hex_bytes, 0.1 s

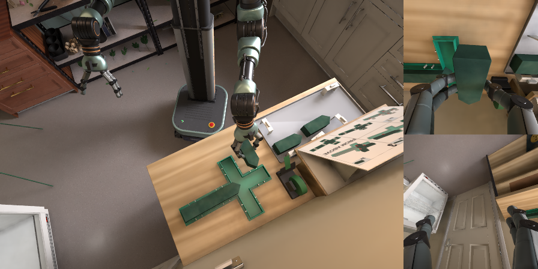R -463 697 469, -10 80 -59, 100 8 -5, 126, tips 0 -75 146, 12 74 147, -12 74 147. L 124 802 242, 15 92 -36, 91 1 41, 41, tips 0 28 145, 12 -29 146, -12 -30 146. Base. Camera 943, -7 93 36, 100 7 0

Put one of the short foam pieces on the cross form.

8008008008008008000008008008008008008008008008007F67188687EC7F77E0CBA800800800800800800800800800800800800
